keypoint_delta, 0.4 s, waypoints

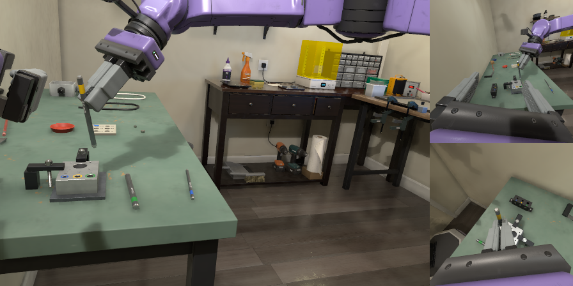R -178 105 502, -46 71 -52, -82 -11 57, 7. L -193 34 259, -32 9 94, 90 33 28, 94. Camera 259, 3 30 95, 100 -8 0

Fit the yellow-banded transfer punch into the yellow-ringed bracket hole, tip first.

R506544505461447478476452476 L500500500
